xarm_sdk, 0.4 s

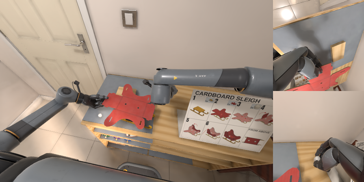R 525 -76 173, 30 10 -95, 70 -70 15, 13, tips 16 32 124, 25 62 124, 6 62 124, -14 43 56. L 474 266 110, 35 -94 0, 1 0 100, 0, tips 16 -39 122, 24 -51 124, 6 -52 124, -13 -42 57. Base. Head 10 50. Camera 126 13 649, 63 11 -77, 17 -99 0
right.set_servo_cartesian([524.8, -75.8, 172.6, 171.1, -16.4, 47.7])
right.set_gripper_position(118)
right.move_thumb(16.4, 32.0, 123.7)
right.move_index(24.9, 62.1, 124.1)
right.move_middle(5.6, 61.5, 123.8)
right.move_ring(-13.6, 43.2, 56.1)
left.set_servo_cartesian([474.4, 265.7, 110.4, 90.1, 0.4, 20.3])
left.set_gripper_position(0)
left.move_thumb(16.4, -38.7, 122.5)
left.move_index(23.9, -51.4, 124.4)
left.move_middle(5.6, -51.8, 123.6)
left.move_ring(-13.5, -42.1, 56.8)
base.move(0.0, 0.0, 0.0)
head.move(9.9, 50.1)

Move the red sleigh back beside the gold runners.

right.set_servo_cartesian([487.9, -110.3, 180.9, 170.2, -17.8, 44.3])
right.set_gripper_position(0)
right.move_thumb(18.1, 47.4, 118.9)
right.move_index(24.9, 55.2, 121.9)
right.move_middle(5.6, 52.7, 119.7)
right.move_ring(-13.4, 43.3, 56.1)
left.set_servo_cartesian([457.1, 257.3, 92.0, 88.1, 1.2, 18.9])
left.move_thumb(22.8, -73.8, 102.4)
left.move_index(21.9, -30.3, 113.7)
left.move_middle(5.6, -35.3, 113.2)
left.move_ring(-13.3, -41.3, 57.4)
head.move(9.9, 49.9)
